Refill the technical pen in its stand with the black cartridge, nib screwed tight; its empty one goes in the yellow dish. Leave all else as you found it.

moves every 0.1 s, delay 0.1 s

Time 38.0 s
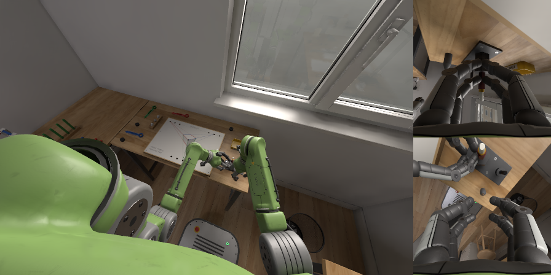C554 R543670320500600501597500524026t519479646i518521647m482520646r482480646e550618242 L530687341570571512483500599000t518506646i518492647m482491647r482508646e460645262

R491492544t500501500i500499500m500499500r500501500 Lt500497499i500504498m500505497r500496498
R493503537t500508497i500489496m500489496r500511496 Lr500496499
R497514521t500497502i500506503m500507503r500493503
R500520507
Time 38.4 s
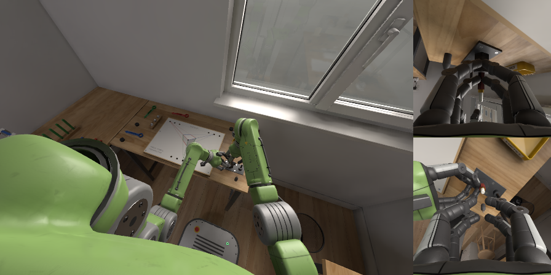C554 R539668336500600499597500524009t519486644i518511644m482510643r482490643e548613259 L530687341569571512483500599000t518506646i518493646m482490647r482507645e460645261

R501520499
R502513499
R502506499 Lt500498499i500503499m500506498
hold
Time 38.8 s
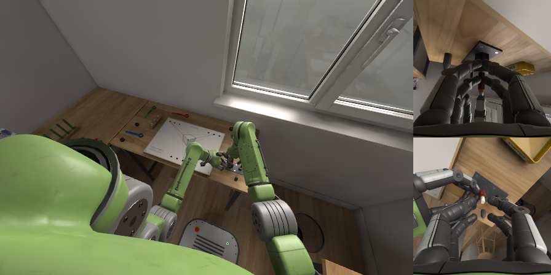C554 R538675338500600500597500524020t519481646i518518647m482518646r482482646e548616261 L530687341569571512483500599000t518506646i518493646m482491646r482508645e460645261

hold
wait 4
R503500499
hold
hold
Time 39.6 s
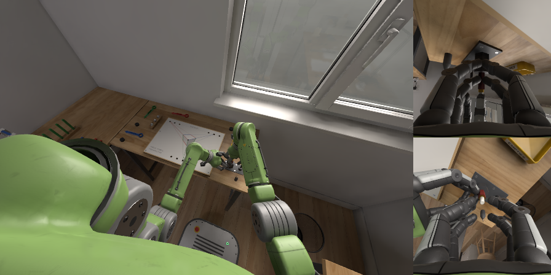C554 R539675338500600500597500524021t519481646i518518647m482518646r482482646e548616261 L530687341569571512483500599000t518506646i518493646m482491647r482508645e460645261

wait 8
Rt500504500i500495500m500495500r500505500
R502500498
Rt500504500i500495500m500495500r500505500
Rt500504500i500495500m500495500r500505500
Rt500504500i500495500m500495500r500505500
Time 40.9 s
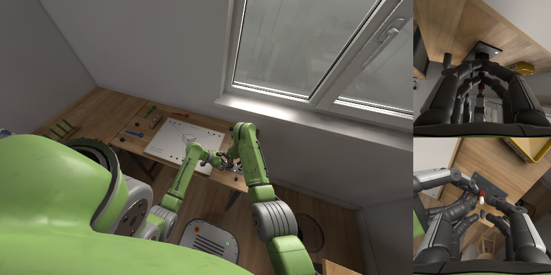C554 R539675337500600500597500524012t519485646i518514647m482514647r482486647e548616261 L530687341569571512483500599000t518506646i518493646m482491647r482508645e460645261

Rt500504500i500495500m500495500r500505500
Rt500504500i500497500m500495500r500505500
Rt500499500i500500499m500495500r500505500
Rt500505498i500491496m500494497r500506497
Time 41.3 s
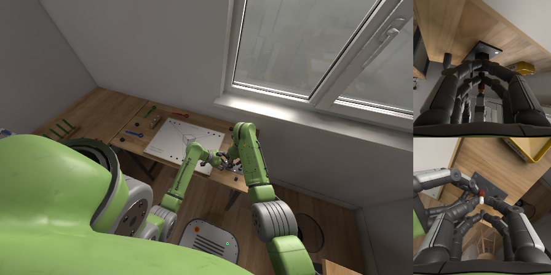C554 R539675337500600500597500524005t519489647i518510647m482508647r482492647e548616261 L530687341569571512483500599000t518506646i518493646m482491647r482508645e460645261

Rt500513494i500479490m500483491r500517491
Rt500521489i500470483m500473483r500527483
Rt500522488i500468481m500472482r500528482
Rt500522488m500472482r500528482
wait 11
R501494499
R501489500
